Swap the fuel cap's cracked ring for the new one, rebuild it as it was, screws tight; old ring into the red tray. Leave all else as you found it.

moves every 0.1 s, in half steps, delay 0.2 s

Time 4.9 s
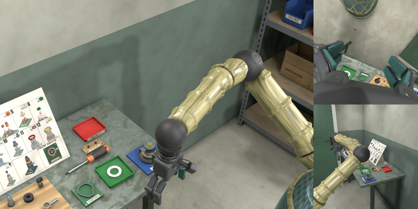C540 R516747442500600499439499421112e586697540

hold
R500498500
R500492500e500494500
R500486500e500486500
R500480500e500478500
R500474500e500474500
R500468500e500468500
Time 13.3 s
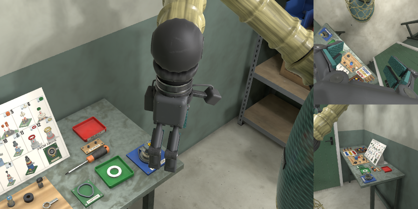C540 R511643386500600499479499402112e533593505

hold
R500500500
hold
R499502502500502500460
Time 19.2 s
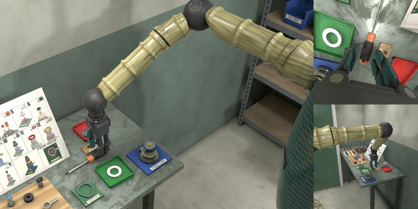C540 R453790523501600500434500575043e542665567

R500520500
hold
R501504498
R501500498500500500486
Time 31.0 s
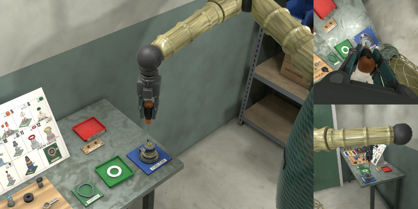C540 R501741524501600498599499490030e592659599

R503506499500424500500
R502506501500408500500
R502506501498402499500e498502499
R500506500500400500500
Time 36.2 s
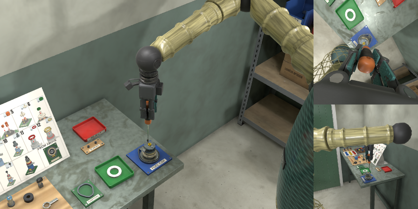C540 R501740524503600500539499592030e591658599

R498498499502600501500e504502502
R499498497500600500500
R501500498500596500500
R500500500502574501500e504504502
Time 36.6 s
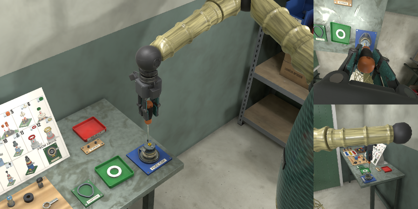C540 R501740524502600499592499539030e591658599

R500502500502548501500
R501506498500524500500
R501508498500502500500
R501506498500468500500
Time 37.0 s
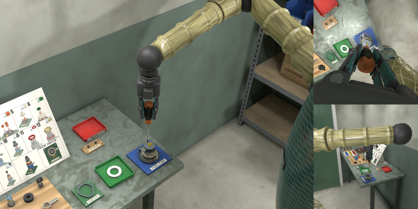C540 R501741524501600498600499491030e592659599

R501502498498436499500
R501502498499414497500e493500497
R501502498501402498500
R501502498498398499500
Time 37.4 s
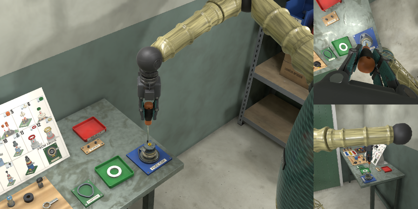C540 R501742524502600498597499522030e591658599

R503502499498398499500e496504498
R503502499498398499500
R502502501498396499500
R500502500499394497500e496500498
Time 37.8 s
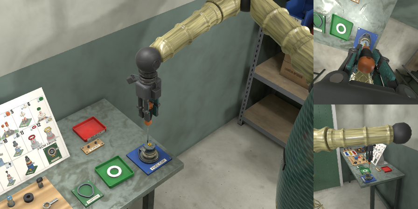C540 R501742524502600500556499583030e591658599

R501502498501394498500
R500502500500396500500
R502502501498396499500e504502502
R502502501498396499500
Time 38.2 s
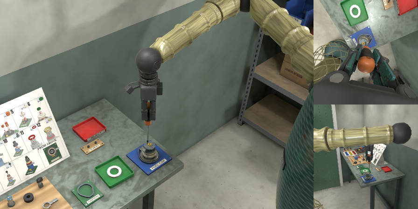C540 R501742524502600502479498598030e590657598

R500502500499396497500
R500502500499400497500e500502500
R500502500501400498500
R500502500498400499500
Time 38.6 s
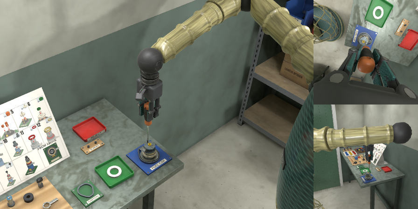C540 R501742524500600503412499547030e591658599

R500502500498400499500e506502502
R500502500500400500500
R498502499501400498500
R498504499501400498500e500504500
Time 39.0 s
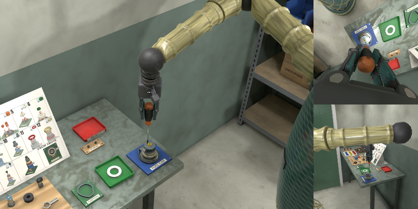C540 R501742525498600502402499482030e592657599

R499504497500400500500
R501504498500400500500
R500504500498400499500e506500502
R499504497498400499500
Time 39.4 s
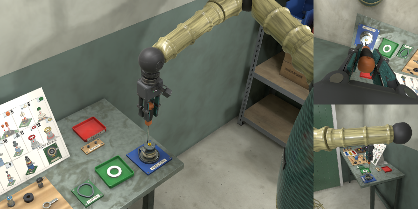C540 R501742524498600501441499419030e592657599

R499504497500408500500
R501504498500444500500
hold
hold
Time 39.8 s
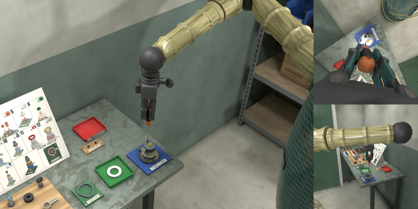C540 R500742524498600499505499400030e593657599

R501502498500504500500
R501496498500518500500e500508500
R500490500500536500500
R500490500500564500500
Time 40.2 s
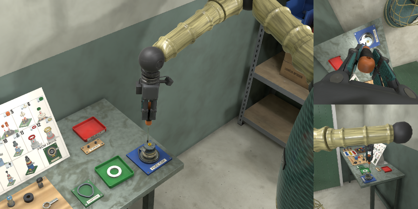C540 R501742524498600499506499400030e593657600

R501494498500588500500
R501498498500598500500
R501498498502598501500e496502498
R501498498502600501500
